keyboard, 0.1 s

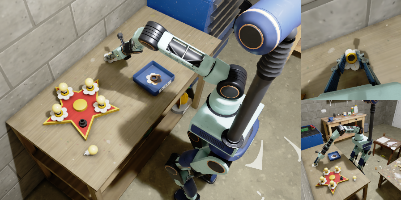R -193 1232 1229, -53 70 47, 66 0 75, 41. Camera 1260, 2 81 59, 100 -3 0

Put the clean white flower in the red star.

> a2 r11 s7 q1 x9
